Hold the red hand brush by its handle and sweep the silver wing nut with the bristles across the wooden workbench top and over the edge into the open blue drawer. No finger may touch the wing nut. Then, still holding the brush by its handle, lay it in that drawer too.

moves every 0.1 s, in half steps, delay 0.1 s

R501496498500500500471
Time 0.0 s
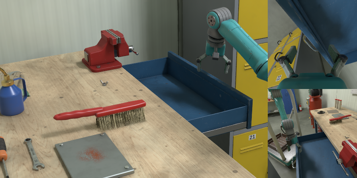C523 R569663675493598517401491510096

R491488489502502504500
R477476473506504509500
R459464453509506516500
R441454437510510521500
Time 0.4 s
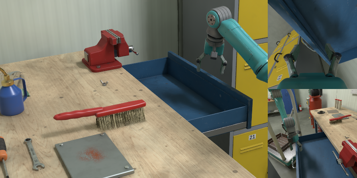C523 R566661672490598519401488511080

R428452424507512522500
R426452420504514522500
R424456419501516520500
R423458418497518519500
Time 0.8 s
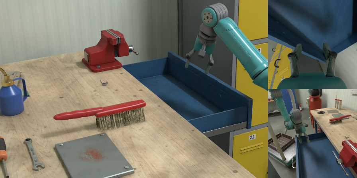C523 R549650654476593527407470520067

R423460418494518520500
R423462418491518518500
R423462418489518517500
R423462418487518516500
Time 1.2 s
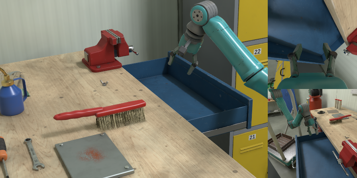C523 R532642636467591527416459535067

R424464416485518512500
R424464416483520511500
R424464416483520511500
R424462416483520511500
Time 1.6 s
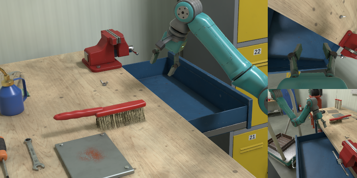C523 R514634617463590522426457552067

R425462414482520509500
R425464414481520507500
R425466414481520507500
R426468413481518507500
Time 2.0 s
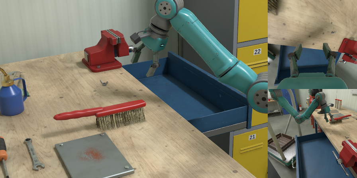C523 R497627598461591516439461569067

R427470411482518505500
R428474409482518502500
R428480409480516501500
R429488408480514501500
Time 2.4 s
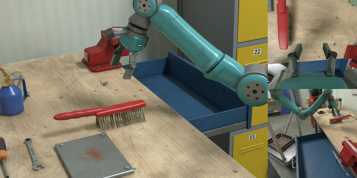C523 R480621578461591509450471582067

R430496406479514498500
R433504405478512497500
R438514406477508495500
R443524409477506495500
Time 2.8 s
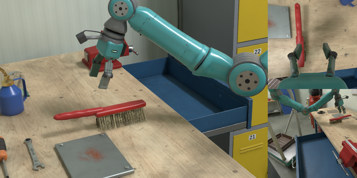C523 R464622557463593498458486590067

R454526424481504497500
R469522448485500497500
R484514470491500499500
hold
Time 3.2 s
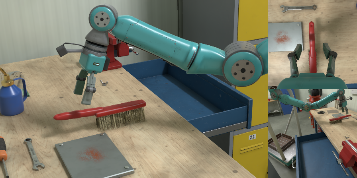C523 R455627542467594487460499592067

hold
hold
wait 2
R503494502
hold
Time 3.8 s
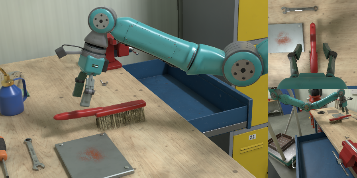C523 R455628542467593486460500592067

R503496502
hold
hold
R496516499499500497497
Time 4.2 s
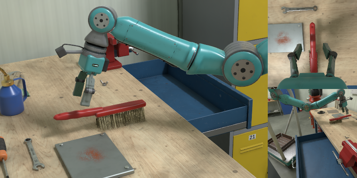C523 R455627542467593486461500592067

R489538498501500496486
R483554496502500497500
R482562495503500495483
R484552494
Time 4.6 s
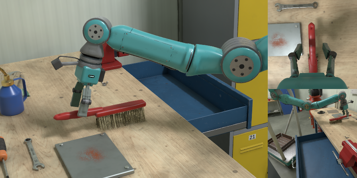C523 R451638542470594487460500592059

R491536496501500498500
R497518498
hold
R503496499500500500500
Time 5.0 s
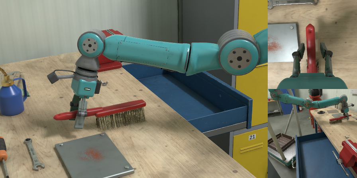C523 R449645541472595488460500592050

R502496501500500500460
R502496501500500500460
R503496499500500500460
hold
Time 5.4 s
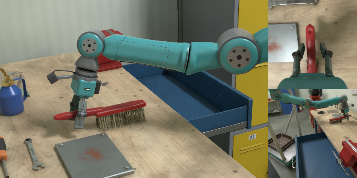C523 R449645541472595488460500592050

hold
R504496501500500500461
hold
hold
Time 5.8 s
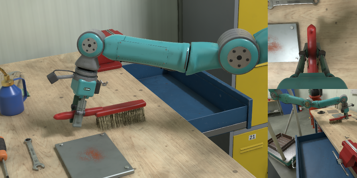C523 R449645541472595488460500592020

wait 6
R501496498
hold
hold
hold
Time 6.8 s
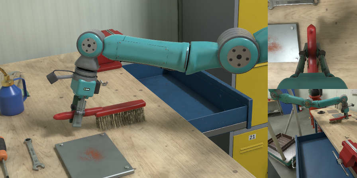C523 R449645541472595488460500592020

R504470505502496501500
R506442513503490502500
R508424527508480503500
R510422543513470506500
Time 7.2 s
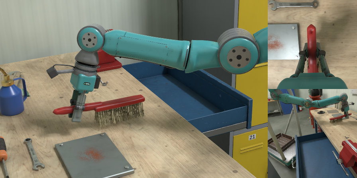C523 R449639542471595488457499590020

R513446557515460510500
R513480564517454511500
R512496565516452513500
R512496565516454515500
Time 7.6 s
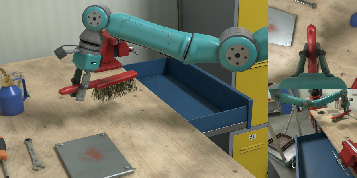C523 R451628554468594489433486573020

R513496567515454517500
R513494564512452518500
R513496564509452518500
R513494564508452520500
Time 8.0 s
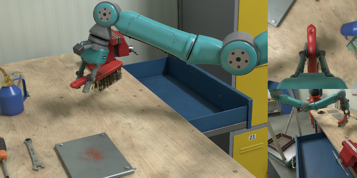C523 R453628568460590484414469542020

R512494565507452522500
R513500564504454522500
R512520561503456521500
R511540555501460520500
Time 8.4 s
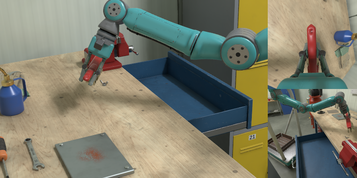C523 R455629582454584471412454507020

R510548540500470514500
R508544524502484508500
R505524511504494505500
hold
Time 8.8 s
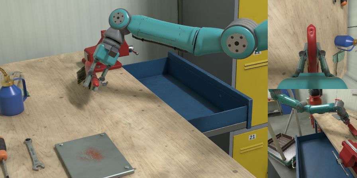C523 R457639591453578459418444487020

R503496499503500499500
hold
hold
hold
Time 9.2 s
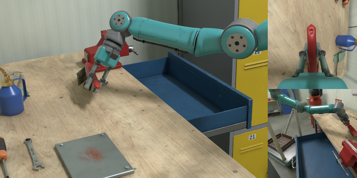C523 R457640592453579460418444486020

hold
hold
R501498496
hold
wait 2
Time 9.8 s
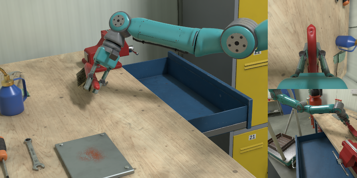C523 R457640591453579460418444486020

R516512506506502502500
R530528513
R547524517504502501500
R557506519
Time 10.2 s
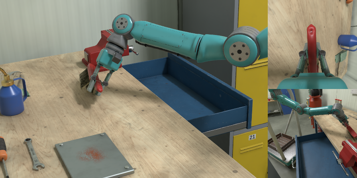C523 R460644593452579462418444486020

R563500518
R564498519
R564498519
R564496519
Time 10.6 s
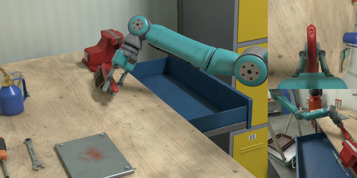C523 R473645597452580463418444486020

R563496520
R562496519
R564496519
R564496519
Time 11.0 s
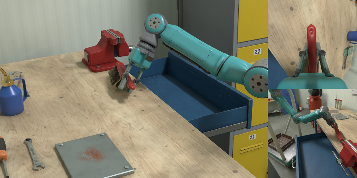C523 R486645602452580463418444486020

R563496520
R562496519
R563496518
R563496518
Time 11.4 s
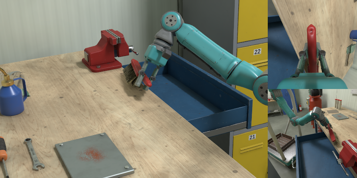C523 R500645606452580463418444486020

R556498518
R546498514
R528496509
hold
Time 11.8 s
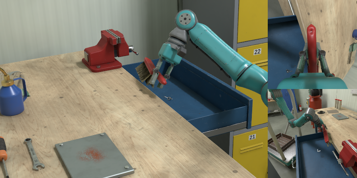C523 R512645610452580463418444486020

hold
hold
hold
R502496501
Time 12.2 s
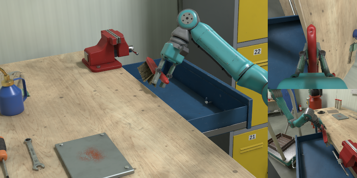C523 R513645610452580463418444486020

R503496502
hold
hold
hold
